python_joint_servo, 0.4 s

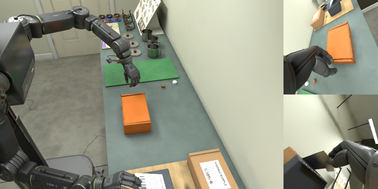R joints -10 8 24 96 -21 21 29, 512 -410 132, 92 -23 -33, 34 1 94, 0, tips 12 35 104, 17 44 105, 3 45 105, -10 39 101, -23 41 92. L joints 81 41 -96 94 83 -53 -2, 536 122 135, -11 17 -98, -55 81 20, 19, tips 13 -23 105, 18 -55 105, 3 -56 105, -10 -56 102, -23 -58 92. Torso joints 831. Base. Camera 487 -756 889, 9 72 -69, 99 -14 -2
right.servo_j([-0.169, 0.148, 0.412, 1.673, -0.368, 0.362, 0.511])
right.gripper.move(0.000)
right.move_thumb(0.012, 0.035, 0.104)
right.move_index(0.017, 0.044, 0.105)
right.move_middle(0.003, 0.045, 0.105)
right.move_ring(-0.010, 0.039, 0.101)
right.move_little(-0.023, 0.041, 0.092)
left.servo_j([1.413, 0.719, -1.672, 1.635, 1.448, -0.929, -0.041])
left.gripper.move(0.019)
left.move_thumb(0.013, -0.023, 0.105)
left.move_index(0.018, -0.055, 0.105)
left.move_middle(0.003, -0.056, 0.105)
left.move_ring(-0.010, -0.056, 0.102)
left.move_little(-0.023, -0.058, 0.092)
torso.move(0.831)
base.move(0.000, 0.000, 0.000)

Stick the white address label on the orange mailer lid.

right.servo_j([-0.185, 0.225, 0.379, 1.837, -0.352, 0.181, 0.566])
right.move_thumb(0.014, 0.045, 0.100)
right.move_index(0.017, 0.037, 0.102)
right.move_middle(0.003, 0.042, 0.104)
right.move_ring(-0.010, 0.040, 0.101)
right.move_little(-0.023, 0.040, 0.092)
